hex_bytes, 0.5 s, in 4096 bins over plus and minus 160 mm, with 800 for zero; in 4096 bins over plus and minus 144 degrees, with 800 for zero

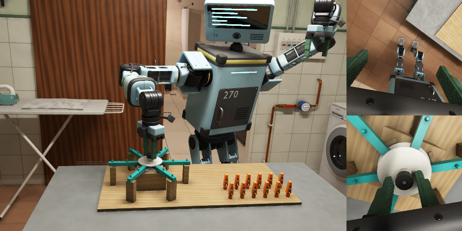R -70 451 1047, 0 100 0, 65 0 -76, 35. L 640 72 1355, 0 100 0, -88 0 -48, 110. Base. Camera 1445, 1 27 96, 100 -4 0

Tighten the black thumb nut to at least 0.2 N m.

800800800800800738FF6800800800800800800000800800800
